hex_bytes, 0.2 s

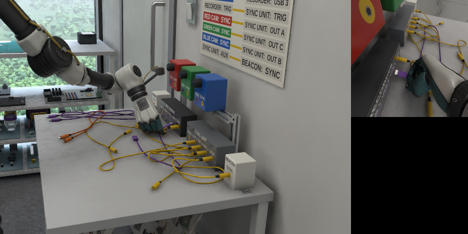R -31 494 1322, 41 88 23, 21 15 -97, 0, tips 15 38 107, 19 52 108, 7 45 63, -10 43 56, -22 42 51. Base. Camera 494, 1 31 95, 100 -3 0

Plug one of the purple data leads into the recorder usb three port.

8277FD80B800800800FFF800800800800800800800800800800800800800800800800800800
